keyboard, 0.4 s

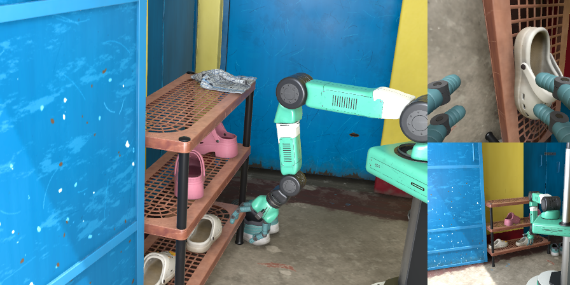R 153 965 1840, -56 80 23, -73 -60 32, 75, tips 19 -46 146, 18 45 147, -18 46 147, -18 -45 146. Camera 1231, 2 34 94, 100 -5 0

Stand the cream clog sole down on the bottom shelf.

> d16 r7 s6
